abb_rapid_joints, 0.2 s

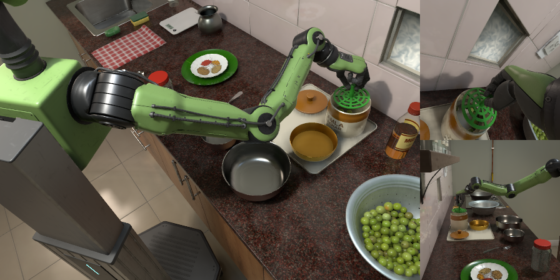R joints 30 50 72 -85 60, 510 -652 187, 4 -21 -98, 18 -96 21, 4, tips 15 37 124, 24 54 125, 5 58 125, -10 43 56. Torso joints 769. Base. Camera -327 -575 894, 58 31 -76, 31 -94 -15
MoveAbsJ [30.5,49.5,72.5,-84.9,60.0], vmax, fine, tool0;
g_MoveTo 3.9;
Set_thumb [14.6,37.4,124.2];
Set_index [23.6,54.1,124.6];
Set_middle [5.2,58.5,125.3];
Set_ring [-10.1,43.0,55.6];
Set_torso [769.0];
Set_base [0.0,0.0,0.0];

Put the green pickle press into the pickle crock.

MoveAbsJ [32.1,48.8,69.9,-84.3,58.3], vmax, fine, tool0;
g_MoveTo 0.0;
Set_thumb [14.7,50.7,119.9];
Set_index [22.6,49.5,122.8];
Set_middle [5.3,49.0,120.9];
Set_ring [-10.1,42.9,55.6];
